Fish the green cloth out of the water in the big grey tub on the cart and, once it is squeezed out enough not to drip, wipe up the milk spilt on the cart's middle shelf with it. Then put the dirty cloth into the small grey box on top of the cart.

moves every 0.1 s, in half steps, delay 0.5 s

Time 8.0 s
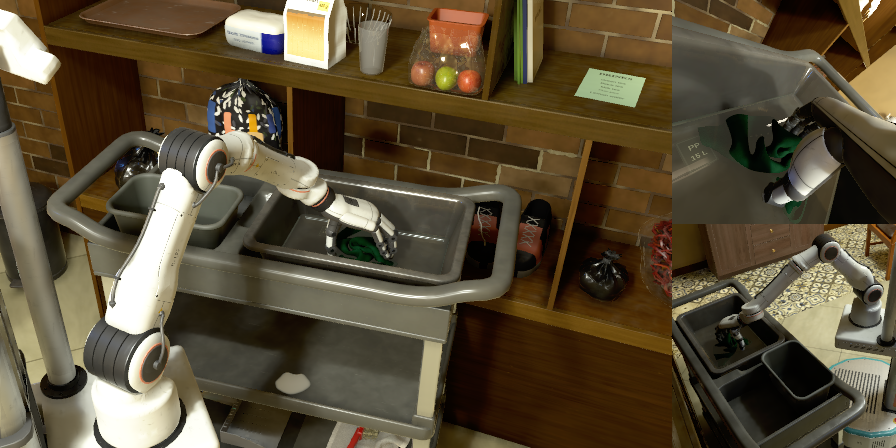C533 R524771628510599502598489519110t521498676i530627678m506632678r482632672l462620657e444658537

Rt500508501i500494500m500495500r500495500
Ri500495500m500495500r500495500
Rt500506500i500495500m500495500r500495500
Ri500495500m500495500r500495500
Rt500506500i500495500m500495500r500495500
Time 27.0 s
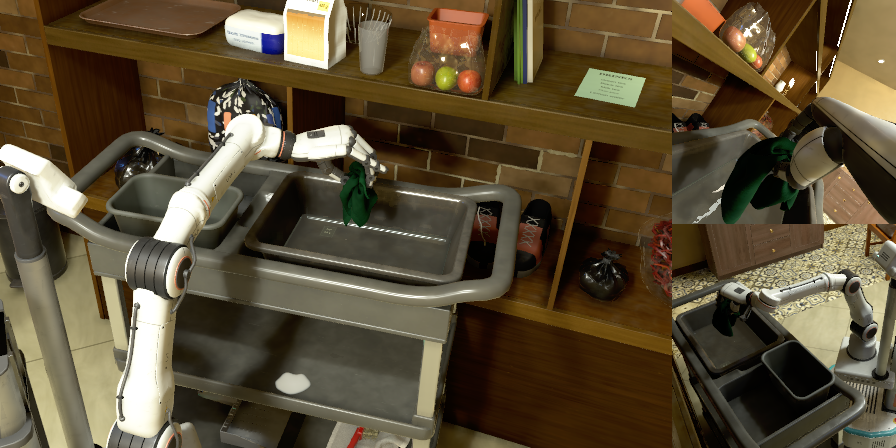C533 R524716627561579506579439507018t520541676i530580680m504580681r482573674l460626655e427703518

hold
hold
hold
hold
hold
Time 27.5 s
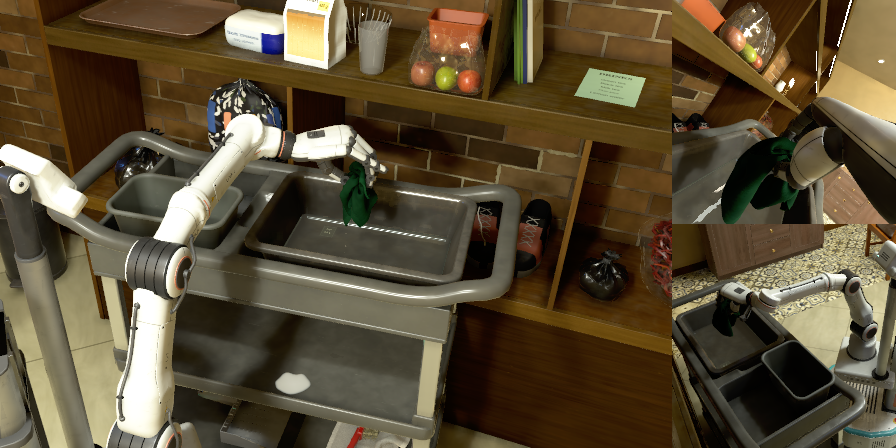C533 R524716627561579506579439507018t520541676i530580680m504580681r482573674l460626655e427703518

hold
hold
hold
hold
hold
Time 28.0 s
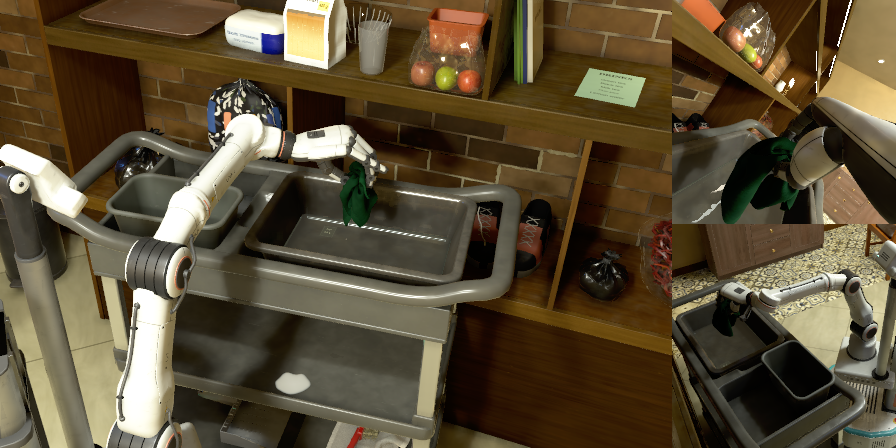C533 R524716627561579506579439507018t520541676i530580680m504580681r482573674l460626655e427703518

hold
hold
hold
hold
hold
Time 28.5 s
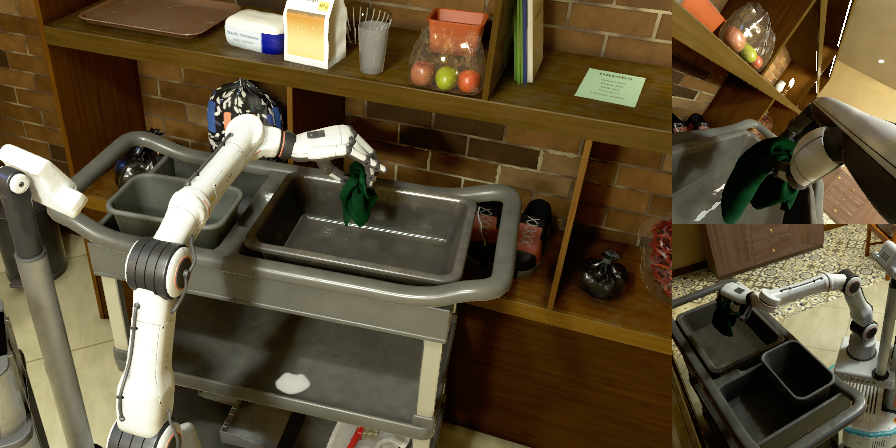C533 R524716627561579506579439507018t520541676i530580680m504580681r482573674l460626655e427703518

hold
hold
hold
hold
hold
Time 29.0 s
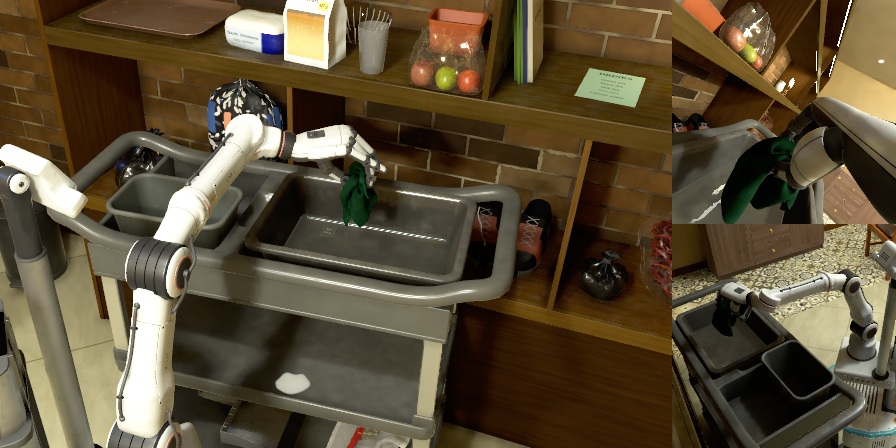C533 R524716627561579506579439507018t520541676i530580680m504580681r482573674l460626655e427703518

hold
hold
hold
hold
hold
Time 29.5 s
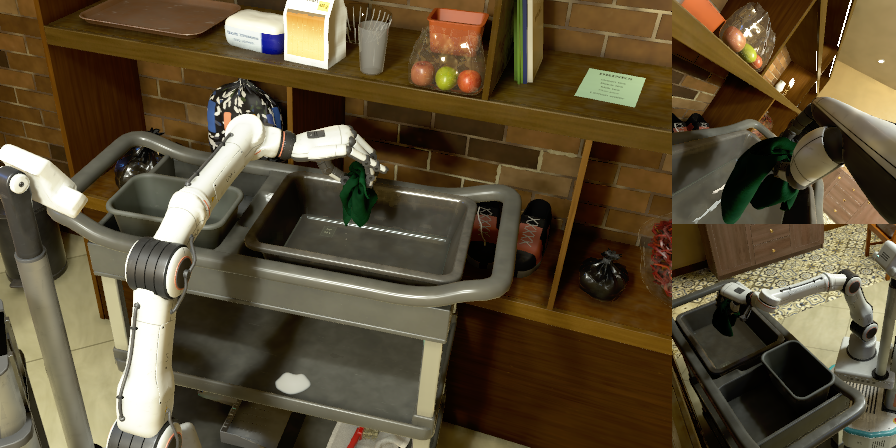C533 R524716627561579506579439507018t520541676i530580680m504580681r482573674l460626655e427703518

hold
hold
hold
hold
hold
